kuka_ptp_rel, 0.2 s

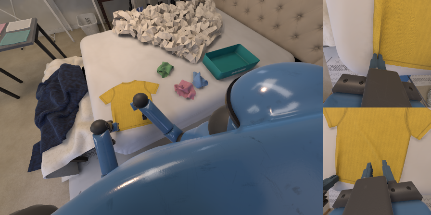R joints -26 4 122 -9 -100 16, 486 -51 92, 45 6 -89, 12 -99 0, 31. L joints -10 -7 122 1 -100 -3, 429 152 15, 25 -6 -97, -23 -97 0, 3. Torso joints 516. Base. Camera 88 -29 740, 42 -22 -88, -45 -89 0

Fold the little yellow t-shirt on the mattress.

R: PTP_REL {A1 0.01, A2 1.49, A3 1.78, A4 -0.10, A5 -3.16, A6 -0.52}
L: PTP_REL {A1 0.00, A2 1.07, A3 2.35, A4 0.01, A5 -3.42, A6 0.06}
L: GRIP(2.7)
SET_torso({t1 -17.8})
